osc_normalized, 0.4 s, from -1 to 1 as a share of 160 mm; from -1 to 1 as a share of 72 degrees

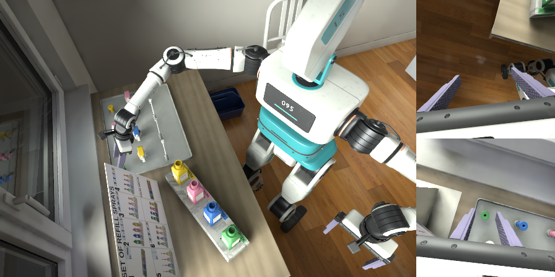R 652 -433 103, 36 -10 -93, -26 -96 0, 52. L 300 410 253, 0 0 -100, 0 -100 0, 128. Base. Camera 743 298 1168, -36 -43 -83, -75 66 -2

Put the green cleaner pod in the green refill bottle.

[0.000, -0.001, -0.065, 0.000, 0.000, 0.000, 0.19, 0.000, 0.000, 0.000, 0.000, 0.000, 0.000, -1.00, 0.000, 0.000, 0.000]
